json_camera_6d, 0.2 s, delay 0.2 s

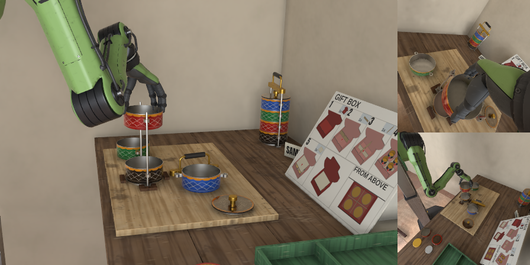R -164 -67 1284, -7 97 23, 72 -11 68, 96, tips 13 -14 122, 22 101 125, 4 103 128, -14 101 123. Base. Camera 1322, 2 -96 -28
{"arm": {"position": [-0.164, -0.067, 1.284], "rotation": [-0.689, -0.211, 0.693, 0.721, -0.110, 0.684], "gripper": 0.096, "thumb": [0.013, -0.014, 0.122], "index": [0.022, 0.101, 0.125], "middle": [0.004, 0.103, 0.128], "ring": [-0.014, 0.101, 0.123]}, "base": [0.000, 0.000, 0.000]}

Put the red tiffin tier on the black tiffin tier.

{"arm": {"position": [-0.165, -0.026, 1.295], "rotation": [-0.690, -0.211, 0.693, 0.721, -0.109, 0.684], "gripper": 0.087, "thumb": [0.010, 0.002, 0.125], "index": [0.021, 0.096, 0.126], "middle": [0.004, 0.093, 0.129], "ring": [-0.013, 0.094, 0.124]}, "base": [0.000, 0.000, 0.000]}
